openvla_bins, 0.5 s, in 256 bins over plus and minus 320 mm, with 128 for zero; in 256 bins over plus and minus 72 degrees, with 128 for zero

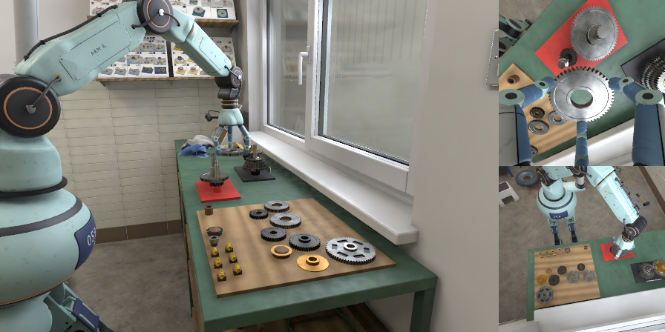R -65 -59 1155, 2 97 26, 80 -17 57, 90, tips 0 -54 146, 45 26 146, -47 26 146. Base. Camera 403, -2 -97 -26

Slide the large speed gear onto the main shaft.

101 123 150 128 120 126 136 128 128 128 128 128 128 128 128 128 128 128 128
